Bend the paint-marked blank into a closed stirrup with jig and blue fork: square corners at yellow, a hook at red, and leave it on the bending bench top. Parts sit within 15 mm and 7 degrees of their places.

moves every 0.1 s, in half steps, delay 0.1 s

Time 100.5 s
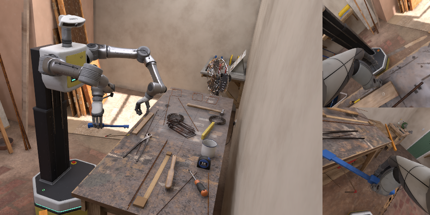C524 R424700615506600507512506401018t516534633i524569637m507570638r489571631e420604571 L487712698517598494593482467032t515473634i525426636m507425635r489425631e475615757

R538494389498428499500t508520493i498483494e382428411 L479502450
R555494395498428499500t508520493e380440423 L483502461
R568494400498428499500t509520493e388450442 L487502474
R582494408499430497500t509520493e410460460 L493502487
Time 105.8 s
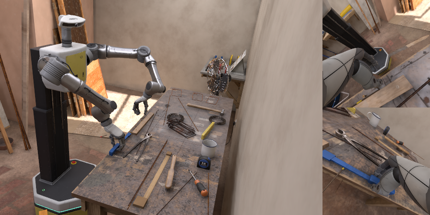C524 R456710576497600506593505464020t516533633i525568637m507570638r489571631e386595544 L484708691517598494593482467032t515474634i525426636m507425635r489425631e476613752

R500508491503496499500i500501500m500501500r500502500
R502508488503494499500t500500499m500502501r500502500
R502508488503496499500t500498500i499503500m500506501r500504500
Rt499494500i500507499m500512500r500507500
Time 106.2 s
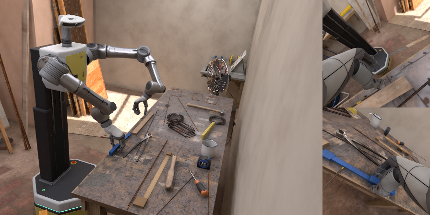C524 R457710575498600507594505467022t515530633i525570637m508568637r489573631e385595544 L484708691517598494593482467032t515474634i525426636m507425635r489425631e476613752

Rt499493500i500506499m499514500
Rt499494500m499513500r500503501
Rt500499501i501502500m499509501r500500501
Rt500503501i501498500m500501501
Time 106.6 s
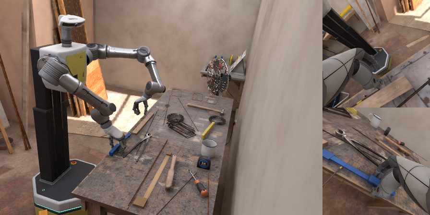C524 R457711574498600508595505468036t514523633i524575635m507576634r489580631e385596544 L484708691517598494593482467032t515474634i525426636m507425635r489425631e476613751

Rt501505500i500495500m500498501r499495500
Rt501506500i500495500m500497501r499494500
Rt501505500i500494500m500497501r500494500
Rt500499500i500495500m500497501r500494500
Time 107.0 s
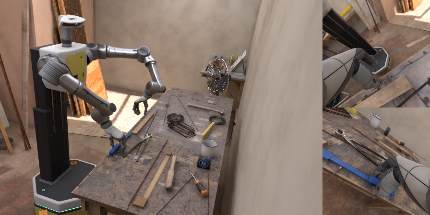C524 R457711573498600508595504468030t515527634i525571635m506576634r488575632e385596544 L484708691517598494593482467032t515474634i525426636m507425635r489425631e476613752

Ri500495500m500496501r500494500
Ri500494500m500496501r500494500
Ri500499500m500496500r500494500
Rm500495500r500494500
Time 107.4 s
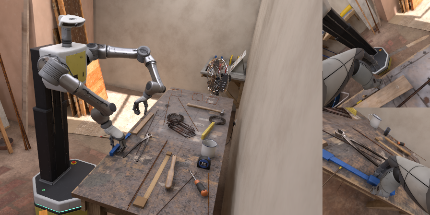C524 R458711573498600508595504468027t515526634i525565636m506573635r488568632e385596544 L484708691517598494593482467032t515474634i525426636m507425635r489425631e476613752

Rm500495500r500494500
Rr500500499
Rm500496501r500501499
Rm500496501
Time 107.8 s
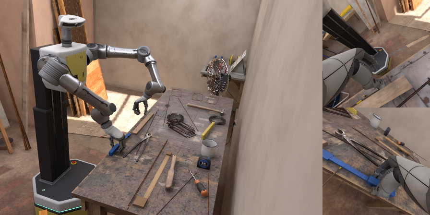C524 R457711573498600508595504468025t514525634i525566636m506567635r488563632e385596544 L484708691517598494593482467032t515474634i525426636m507425635r489425631e476613752

Rm500496501
Rm500495500
Rt501504500i500498500m500500499
Rt502519496i499490497m500497498r500498499
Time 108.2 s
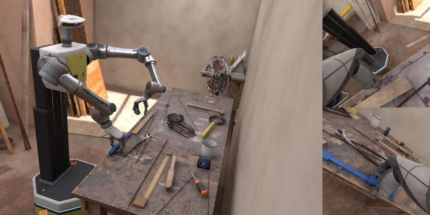C524 R457711573498600508595504468023t514525634i525566636m507563635r488564631e385596544 L484708691517598494593482467032t515474634i525426636m507425635r489425631e476613752

Rt503533490i498483494m500493497r500496499
Rt504538485i497481491m499489495r500495498
R494502503t504537485
R488502505502504501500t504538485i496479491m499487495
R480502507502512501500t504537485
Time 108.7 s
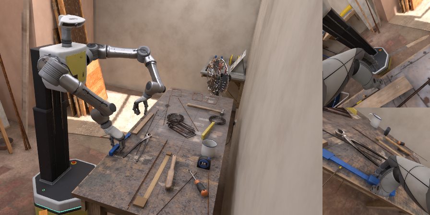C524 R457711574498600508595505468018t515529634i525563635m506563634r488564631e385596544 L484708691517598494593482467032t515474634i525426636m507425635r489425631e476613752

R469502511500518500500t504537485
R462504516499522502500t504538485
R457504520499524502500t504538485
R448506529501530503500t504537485r501495498
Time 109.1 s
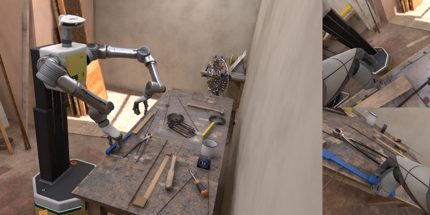C524 R453711575499600508591504459018t515530634i524564636m506565635r488565631e382597542 L484708691517598494593482467032t515474634i525426636m507425635r489425631e476613752

R433508539503534504500t504534485
R420510550504538505500t503531486m499480493r500490497
R415514561504542505500t503529486i497471488r500488496e528532506
R418516567506544506500t503528487r500488496e542538514
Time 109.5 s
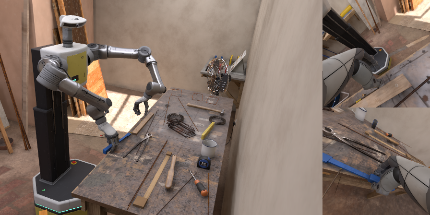C524 R447710578503600507580502441018t517539632i525571638m507574638r489576634e382600541 L485708690516598494593483467032t515474634i525426636m507425635r489425631e476613752

R428512570506542506500t502527487e552540521
R437508575505542507500t502527487r499489496
R440508581503540506500t502527487
R445504584504540505500t502527487r499490497
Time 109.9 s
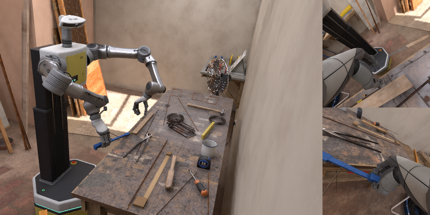C524 R435712588505600507559503419017t517539632i532571637m507575638r489578633e389607544 L484708690517598494593482467032t515474634i525426636m507425635r489425631e476613752

R452504588504540505500t502526488i489471489r500491497
R458504589504540505500t502526488
R463502589504540505500t502526488i492469488
R471502591505540503500t502526488r500492498
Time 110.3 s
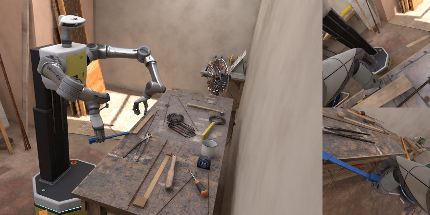C524 R428712600506600505534503406018t517540632i524573638m507576639r489579632e402617552 L484708690517598494593482467032t515474634i525426636m507425635r489425631e476613752

R477502592505540503500t502525488e568544567
R485500594505540503500t502525488i490470488e575522580
R493498596504540502500t502525488i488470489e577506589
R501498598504540500500t502525488e571496591
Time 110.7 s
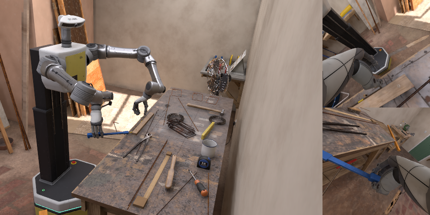C524 R423713613507600504506504400017t517541631i533572637m508576639r489580632e415625565 L484708690517598494593482467032t515474634i525426636m507425635r489425631e476613752

R507498597504540500500t502525488e563490589
R512498591504542500500t502524489i495467488r500491498e550494580
R518498587504542500500t502524489e537504566
R525498584504540500500t502524489r500492498e530508562
